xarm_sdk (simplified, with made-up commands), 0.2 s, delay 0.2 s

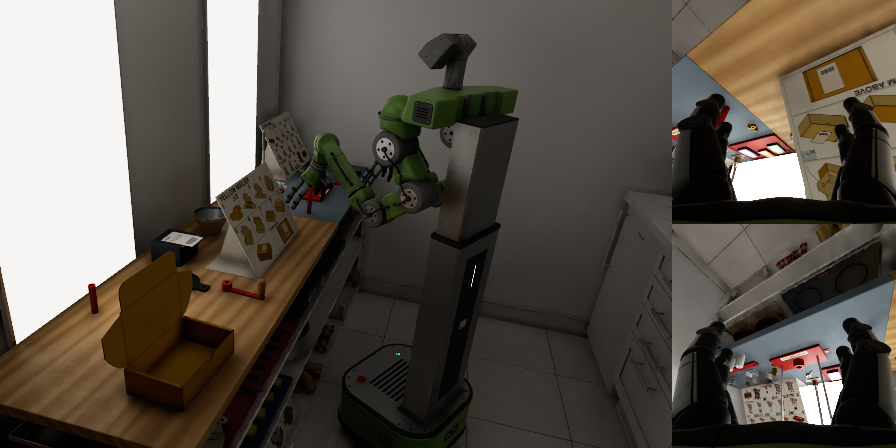R 447 -211 151, 37 0 -93, 0 100 0, 126, tips 18 -74 147, 18 74 146, -18 74 146, -18 -74 146. L 452 210 153, 35 0 -94, 0 100 0, 126, tips 18 74 146, 18 -74 146, -18 -74 146, -18 73 146. Base. Camera -821 1481 848, 60 -69 -40, -73 -68 8
right.set_servo_cartesian([447.5, -211.5, 150.8, 180.0, 21.4, -180.0])
right.set_gripper_position(850)
right.move_thumb(17.9, -73.8, 146.5)
right.move_index(18.4, 73.9, 146.5)
right.move_middle(-18.4, 73.7, 146.5)
right.move_ring(-18.4, -74.0, 146.4)
left.set_servo_cartesian([451.5, 210.5, 152.5, -179.8, 20.4, 179.9])
left.set_gripper_position(850)
left.move_thumb(18.5, 74.5, 146.0)
left.move_index(18.4, -74.2, 146.4)
left.move_middle(-18.4, -73.6, 146.5)
left.move_ring(-18.4, 73.4, 146.5)
base.move(0.0, 0.0, 0.0)

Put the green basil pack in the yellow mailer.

right.set_servo_cartesian([451.2, -215.6, 148.0, 179.7, 21.2, -180.1])
right.move_thumb(18.0, -72.9, 147.1)
right.move_index(18.4, 74.2, 146.4)
right.move_middle(-18.4, 74.0, 146.4)
right.move_ring(-18.4, -74.3, 146.2)
left.set_servo_cartesian([455.3, 206.3, 151.9, -180.1, 20.1, 179.8])
left.move_thumb(18.5, 74.4, 146.1)
left.move_index(18.4, -73.8, 146.1)
left.move_middle(-18.4, -73.9, 146.3)
left.move_ring(-18.4, 73.7, 146.3)
base.move(38.8, -29.3, -1.3)
